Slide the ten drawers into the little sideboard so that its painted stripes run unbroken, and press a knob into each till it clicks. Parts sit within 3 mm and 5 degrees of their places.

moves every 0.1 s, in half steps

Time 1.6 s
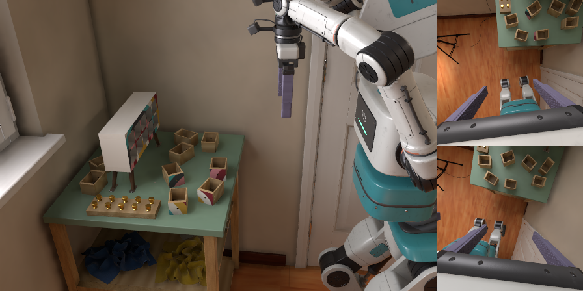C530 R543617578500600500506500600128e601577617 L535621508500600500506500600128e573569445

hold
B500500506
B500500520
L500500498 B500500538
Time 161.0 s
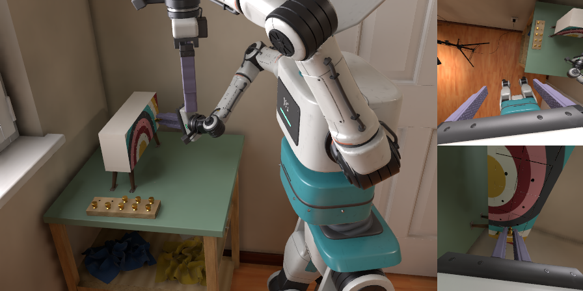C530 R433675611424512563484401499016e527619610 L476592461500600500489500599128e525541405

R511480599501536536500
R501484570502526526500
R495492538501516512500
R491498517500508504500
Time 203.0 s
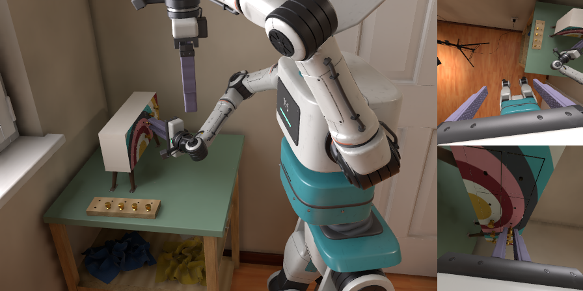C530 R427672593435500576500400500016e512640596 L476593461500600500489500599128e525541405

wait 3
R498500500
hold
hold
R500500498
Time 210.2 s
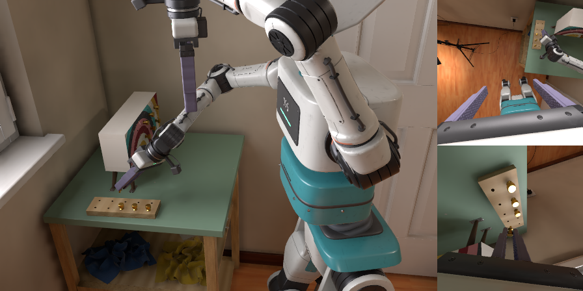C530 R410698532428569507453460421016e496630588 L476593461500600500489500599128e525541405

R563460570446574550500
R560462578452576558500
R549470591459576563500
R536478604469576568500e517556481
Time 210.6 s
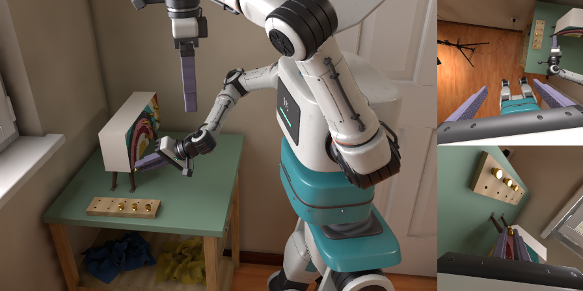C530 R422690549415543530450417475016e509639595 L477592461500600500489500599128e525541405

R524486611479574572500e501564462
R518492609489570569500e492566448
R511496589496558554500
R501496564501542540500
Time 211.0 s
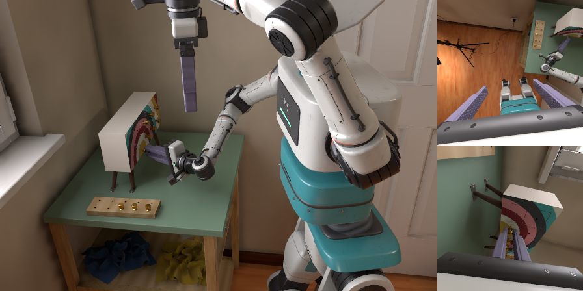C530 R426687571427508568490400501016e508651586 L476592461500600500489500599128e525541405

R495498536504524522500
R491500517503510508500
hold
hold
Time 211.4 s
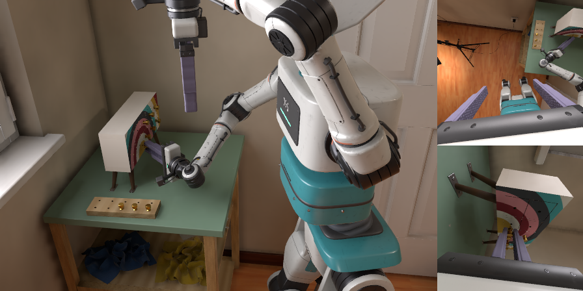C530 R425687577435499576501400500016e507654582 L476593461500600500489500599128e525541405

hold
R500502500500500500500
hold
R500498500
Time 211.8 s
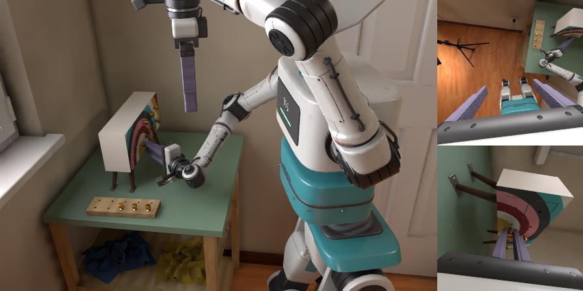C530 R425687576434500575501400500016e507654581 L476593461500600500489500599128e525541405

R498496502
R496498502
R492500501
R488500501
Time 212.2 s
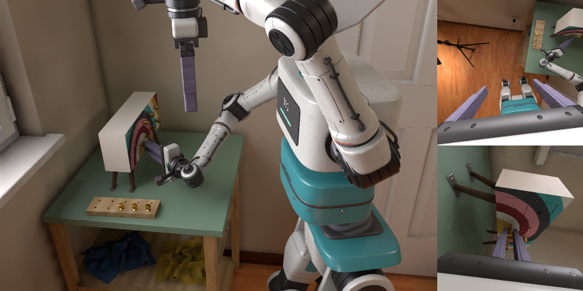C530 R423687577434500576501400500016e506654581 L476593461500600500489500599128e525541405

R486498503
R486498503
R482498503
R480498503
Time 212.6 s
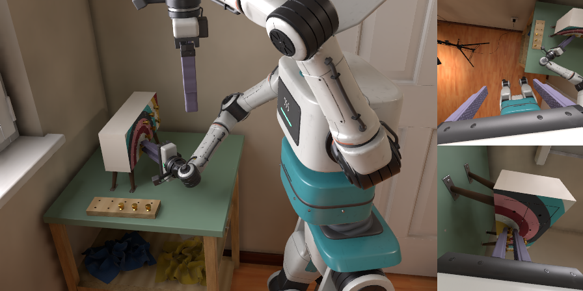C530 R422686577435500576500400500016e505654580 L477592461500600500489500599128e525541405

R478498506
R480498505
hold
hold
hold
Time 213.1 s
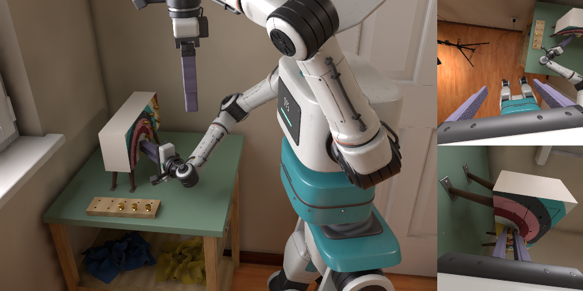C530 R420686577435500576500400500016e505654580 L477592461500600500489500599128e525541405

R492500503500500500510
R498500500500500500512
R500502500
hold
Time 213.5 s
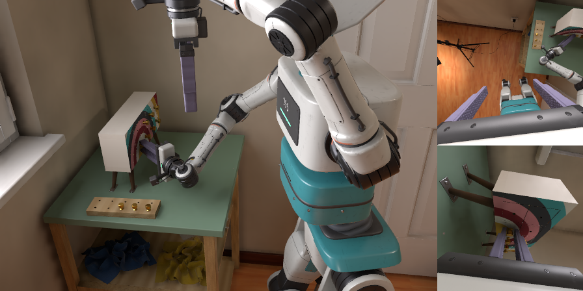C530 R420686577436500577500400500028e505654580 L476593461500600500489500599128e525541405

hold
R500500498
R505500492498494496500
R510500479497486488500
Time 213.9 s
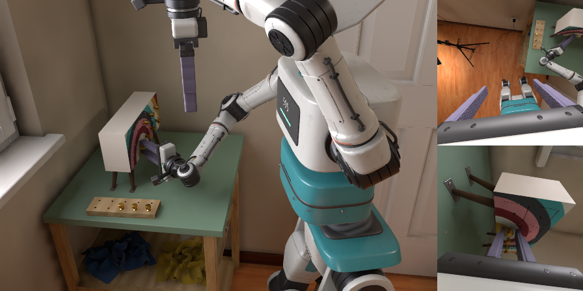C530 R421687576433502574498400501028e505654580 L476593461500600500489500599128e525541405

R515502457498472472500
R515502431501456456500e518454555
R513502409506440441500e517436561
R510504395513430433500e514428557
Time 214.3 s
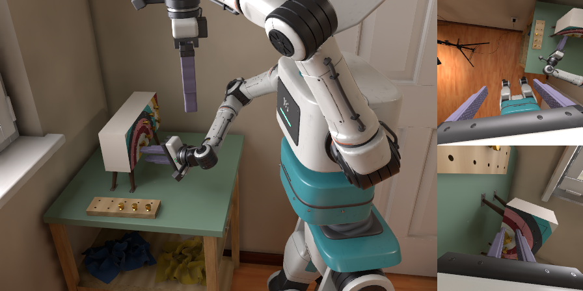C530 R424687559416529547463408491028e509645591 L476593461500600500489500599128e525541405

R504508393523426432500
R494516398533426433500
R477526405542426439500
R461534413548424446500
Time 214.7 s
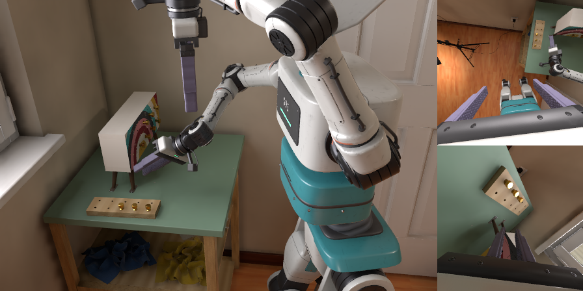C530 R423690540420558517443436448028e506633596 L477593461500600500489500599128e525541405

R452538421555426454500
R451536427559428462500
R455536439556436472500
R462536453549446482500e446486442
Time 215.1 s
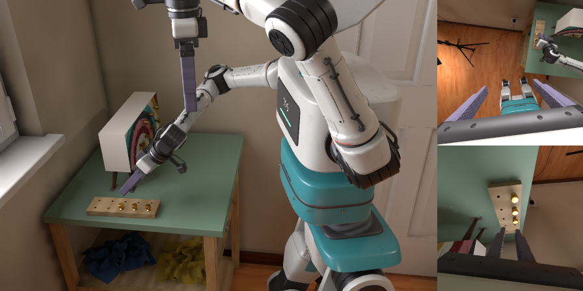C530 R413699525434575507470483406028e492629584 L476593461500600500489500599128e525541405

R474530470533464492500
R485518483518480497500
R496510494
hold
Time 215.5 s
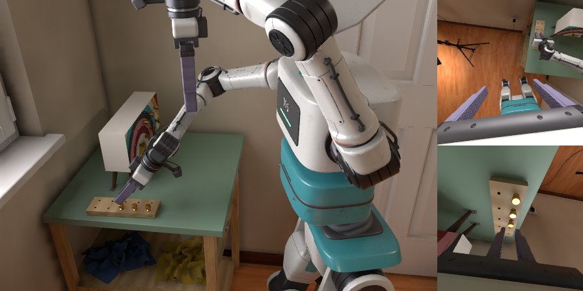C530 R409704520436577508487500401028e487628577 L476592461500600500489500599128e525541405

hold
hold
R500506500
R500516500
R502526500
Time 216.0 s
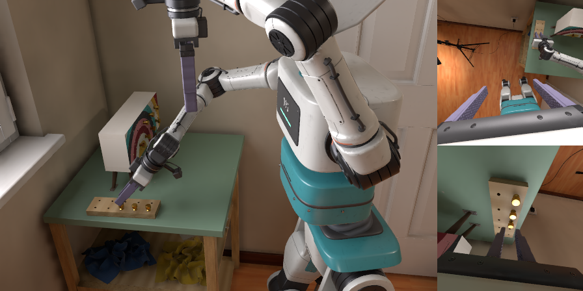C530 R409704520436576508487500401028e487629577 L476593461500600500489500599128e525541405

R502530500
R502526500
R502518500500498500472
hold
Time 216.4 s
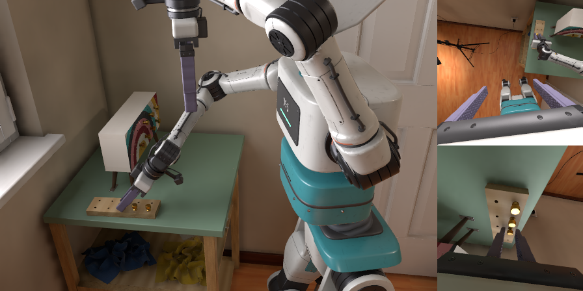C530 R409711520436577508488500401028e487632576 L476593461500600500489500599128e525541405

R500502500
hold
hold
hold
R500498500
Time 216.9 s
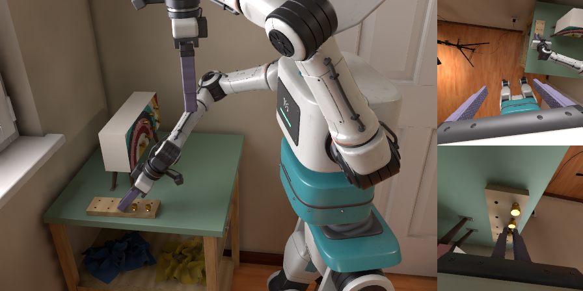C530 R409711520436576507488500401016e487632576 L476593461500600500489500599128e525541405

R500492500
R500482502498502500500
R507466510490510503500
R517454519480522505500
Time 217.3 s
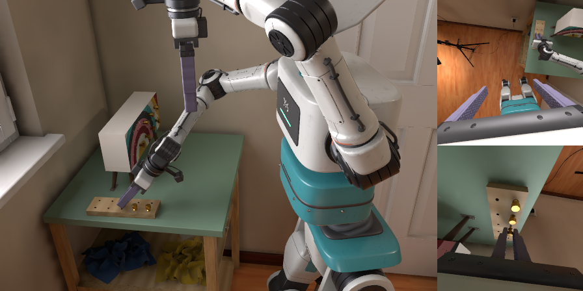C530 R410708520436576507487498401016e488630578 L476593461500600500489500599128e525541405

R532446532465540511500
R544442547449554518500
R551440560440566529500
R553438568441572538500
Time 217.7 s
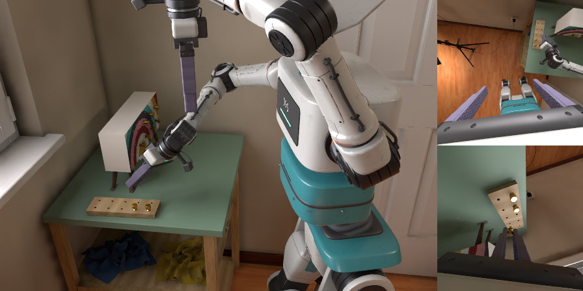C530 R419694531429570507453460422016e500630591 L476593461500600500489500599128e525541405

R549438573445574548500
R542440581452576558500
R527446594461576565500e522534500
R514454605469576568500
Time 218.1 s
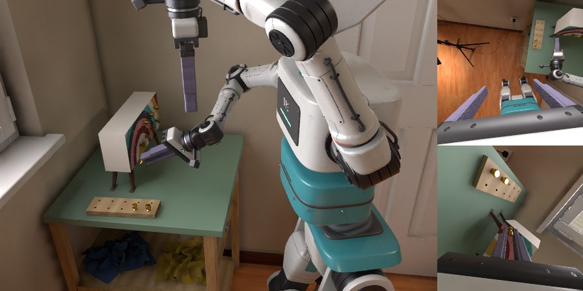C530 R428681549415543530450417475016e510635597 L477593461500600500489500599128e525541405

R502460610479574570500
R498466610489570567500
R493474591498558556500
R489482565503542540500
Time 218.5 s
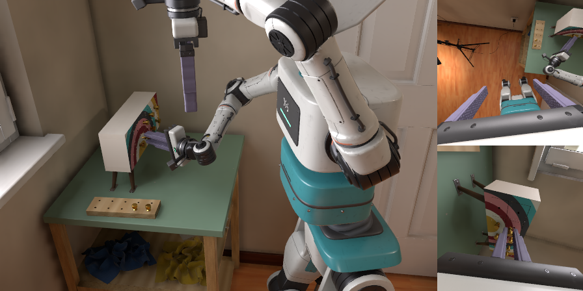C530 R427673571427508567490401501016e508646590 L476592461500600500489500599128e525541405

R489490537504524522500
R489496515501510508500
R492498505
R496500500500500500500
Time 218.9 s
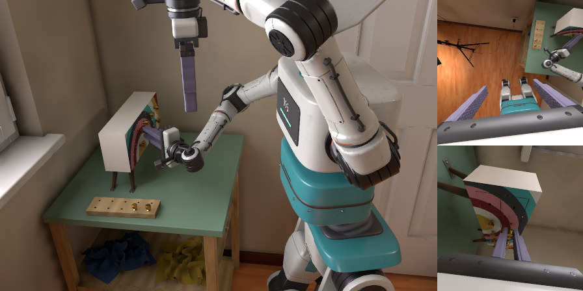C530 R425672576435500576500400501016e506648587 L476593461500600500489500599128e525541405

hold
hold
R494500500
R490498501
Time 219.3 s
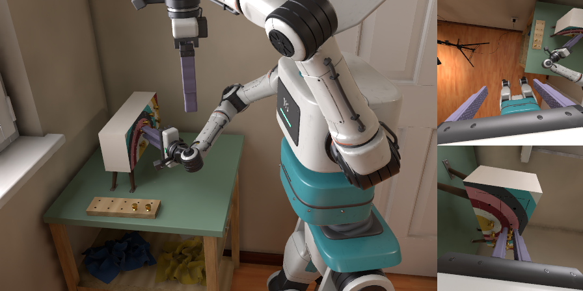C530 R424672576434500575500400500016e506648586 L476593461500600500489500599128e525541405

R488498501
R486500501e490494495
R486500501
R484498501
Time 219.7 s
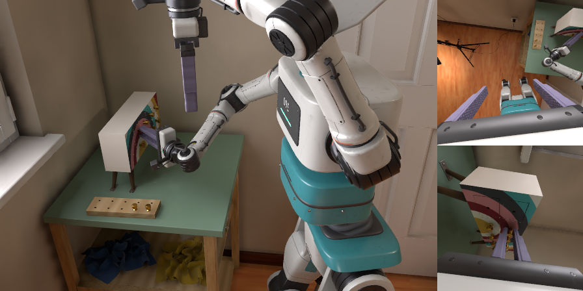C530 R422672577435500576500400500016e504647585 L477592461500600500489500599128e525541405

R480498503
R478498504
R480498503
hold
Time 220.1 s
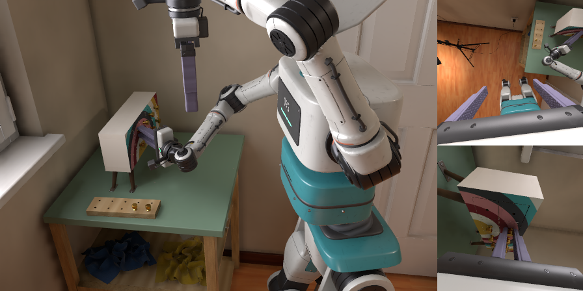C530 R420672577435500576500400500016e503648584 L477592461500600500489500599128e525541405

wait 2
R492498501500498500510
R498500500500500500512
R500500500
hold
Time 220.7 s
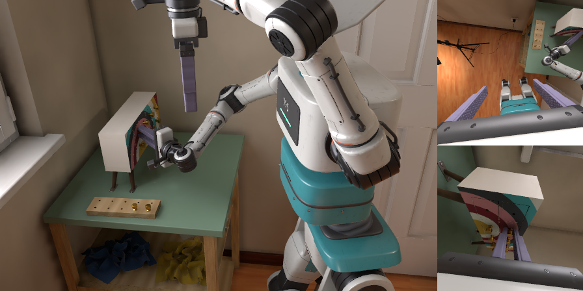C530 R421672577436500577500400500016e503648584 L476593461500600500489500599128e525541405

hold
R502502498500498500500
R505502490500494494500
R506504477499486486500
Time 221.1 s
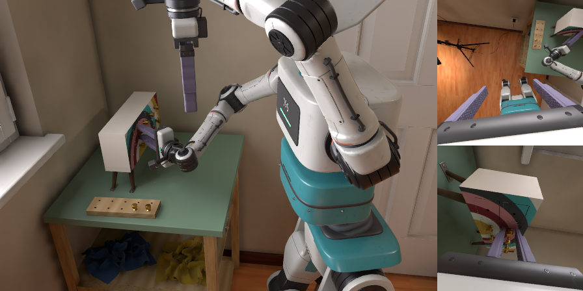C530 R421672576435501576499400500028e504647585 L476593461500600500489500599128e525541405

R507506453498472472500
R505510427501456456500
R499512404506440443500
R496516388513430433500e507440538
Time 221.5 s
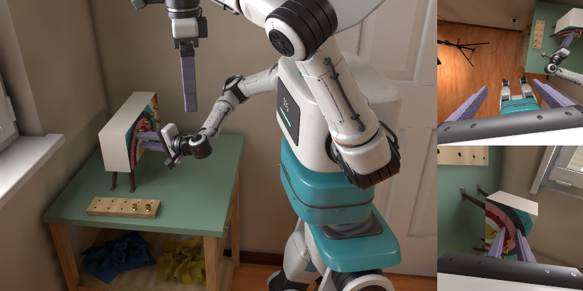C530 R422674561418524552468405494028e507641593 L476593461500600500489500599128e525541405

R497518384523428430500e494442525
R500522388531426434500e483450509
R498536398540426441500
R497552410548426446500
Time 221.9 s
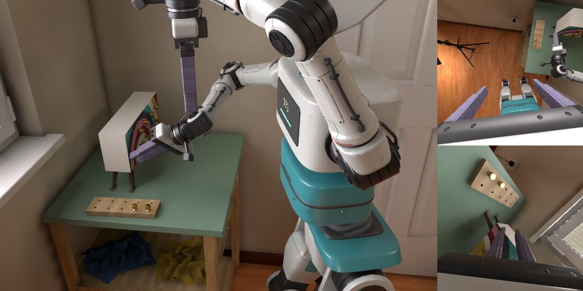C530 R422679537420558517443436448028e504630595 L476593461500600500489500599128e525541405

R496570424557426454500
R495580436559426462500
R494578448556436472500
R493568460547448482500
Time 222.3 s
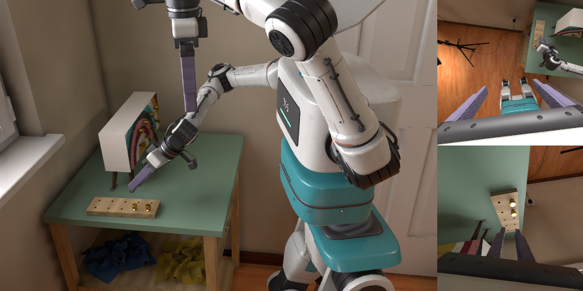C530 R421696522434575508470483406028e493630585 L476593461500600500489500599128e525541405

R496552474531464492500
R499532486518480497500
R500516494
hold
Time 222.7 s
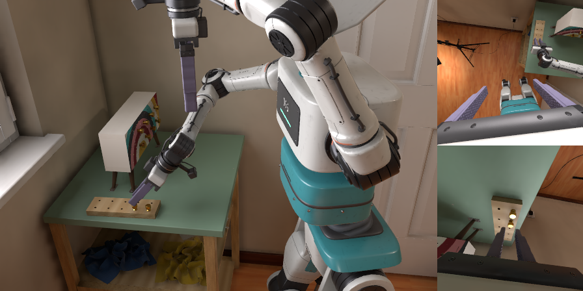C530 R420704519436576508487500401028e490631580 L476593461500600500489500599128e525541405

hold
R500498500500500500500
R500500500
R500506500
R502514500
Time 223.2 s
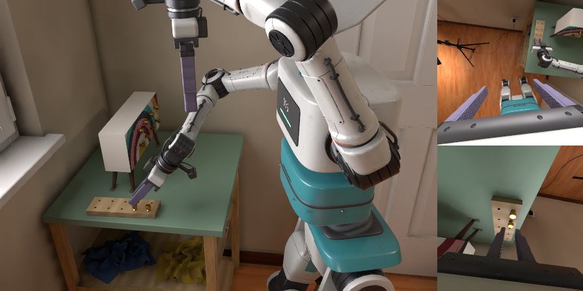C530 R420704519436576508487500401028e490632580 L476593461500600500489500599128e525541405

R502522500
R500528502
R500524502
R502516500500500500472
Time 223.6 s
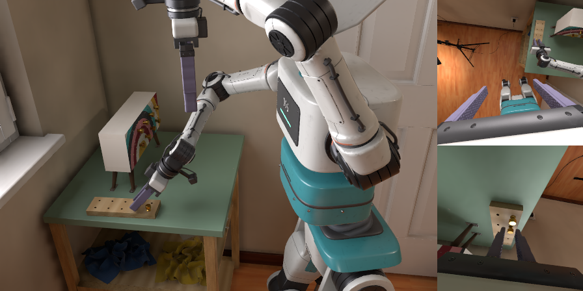C530 R420709519436576508487500401028e490634579 L476593461500600500489500599128e525541405

R502510500
hold
hold
hold
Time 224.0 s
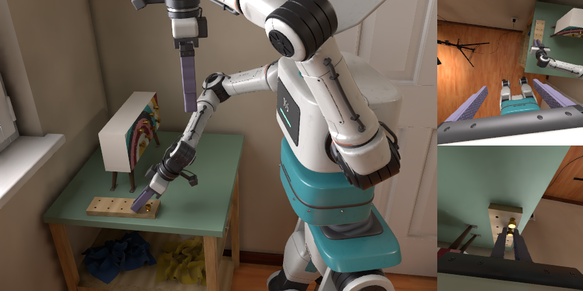C530 R421711519436576508487500401017e490635579 L476593461500600500489500599128e525541405

hold
R500498500
R500490500
R500482502498502500500
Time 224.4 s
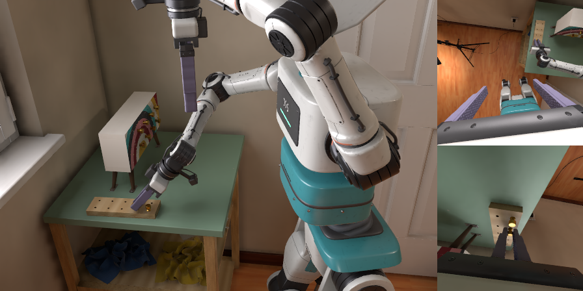C530 R420709519436576508487500401016e490634579 L476593461500600500489500599128e525541405

R500472506490510501500
R501466516478520504500
R502466530463538511500e529492538
R505470542449554520500
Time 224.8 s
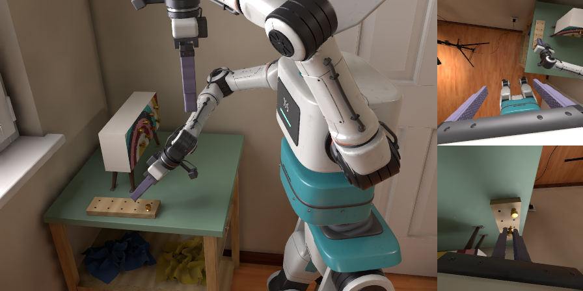C530 R421702524433574506467478408016e494632585 L476592461500600500489500599128e525541405

R504474550442566530500
R502476558441572538500
R503474564445574548500
R503470568452576558500
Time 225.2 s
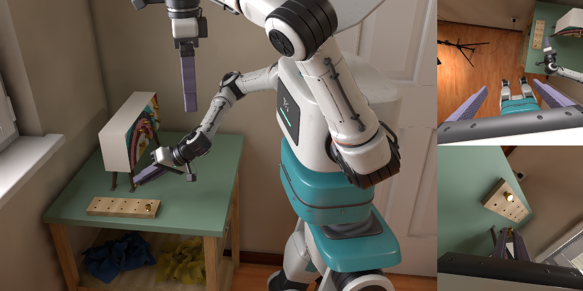C530 R422697535421559515443437447016e504639592 L476593461500600500489500599128e525541405

R505468568461576565500
R507468570469574568500e502568452
R511470571481574570500e491568434
R513470567489570567500e484566421
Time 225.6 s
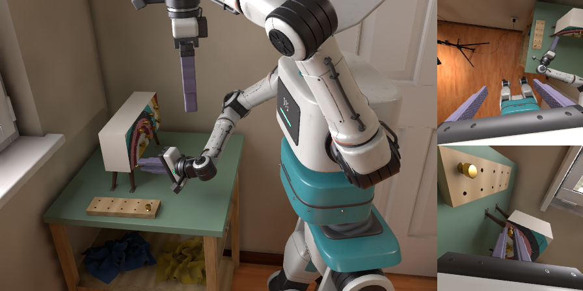C530 R423690552419520556474403497016e506653583 L476593461500600500489500599128e525541405

R506476554496556556500e482550425
R499482540501542540500e487538439
R494490523502524522500e495526460
R491496509e501514480
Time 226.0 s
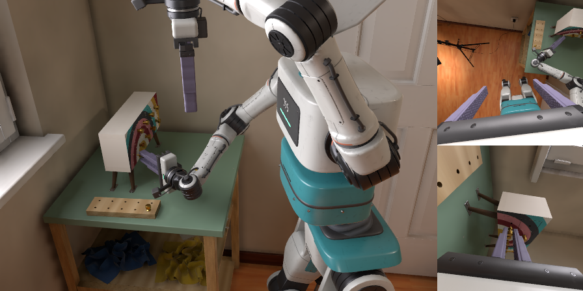C530 R423687560434501575499400501016e504662570 L476593461500600500489500599128e525541405

R492498503502502502500
hold
hold
hold
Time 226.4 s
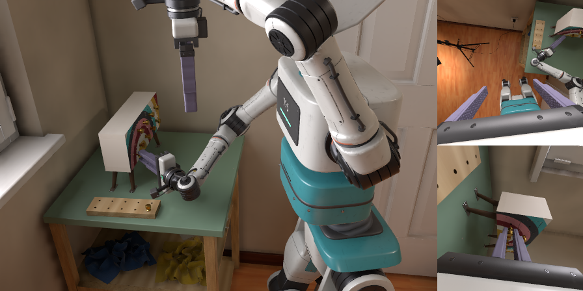C530 R422686560435500576500400500016e504662569 L476593461500600500489500599128e525541405

R496500500
R492500501498500498500
R488500501
R486500501
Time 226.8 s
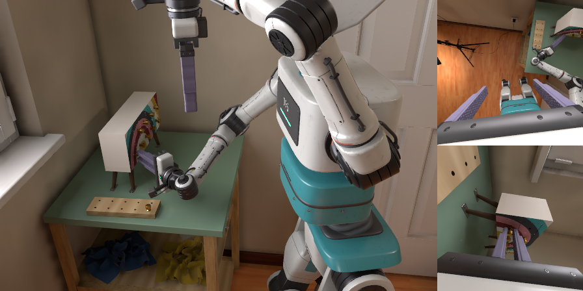C530 R420686560435501576500400501016e504662569 L476593461500600500489500599128e525541405

R484500503
R482498503
R480498503500498500500
R478498504
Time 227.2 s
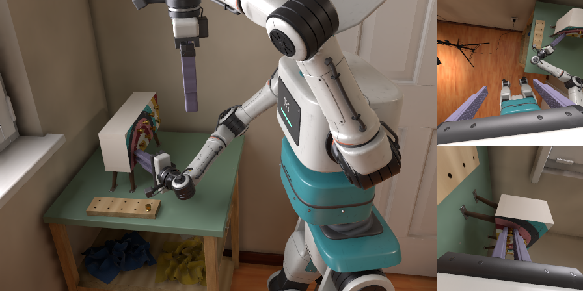C530 R419686560435501576499400501016e503662567 L477592461500600500489500599128e525541405

R480498503
hold
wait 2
R492498501500498500510
R498500500500500500512
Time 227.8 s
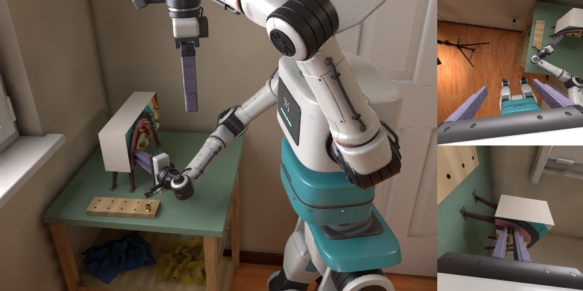C530 R418686560436501577499400500016e502662567 L477592461500600500489500599128e525541405

R500500500
hold
hold
R500500500500498498500
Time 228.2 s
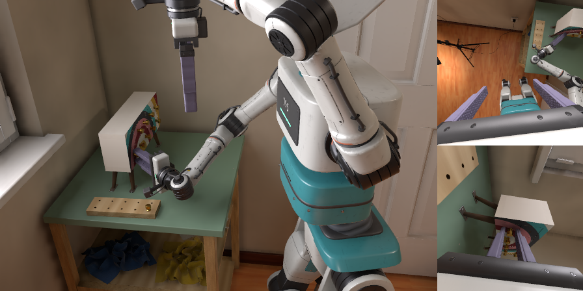C530 R418686560436501577499400500028e502662567 L476593461500600500489500599128e525541405

R506500494498494494500
R511500485497486488500
R514498467498472472500
R516496449501456456500
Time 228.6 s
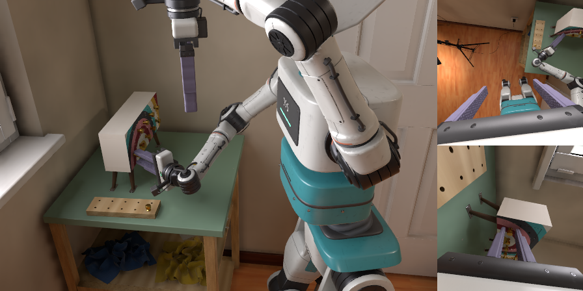C530 R420686557428510568488401501028e505660573 L476593461500600500489500599128e525541405

R515494435506440443500
R514496425513430435500e510426581
R516504421523426432500
R518514422531426434500
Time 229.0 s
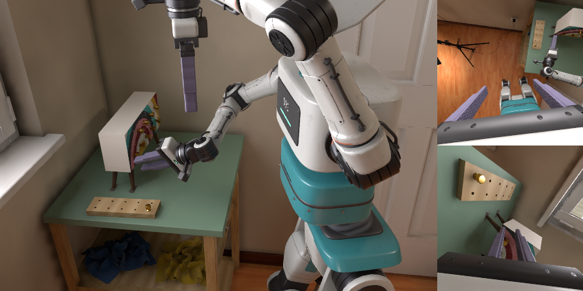C530 R423685543415539536453414481028e507646589 L476593461500600500489500599128e525541405

R519526428542426439500
R521536434548424446500
R522544438555424454500
R520546442559428464500
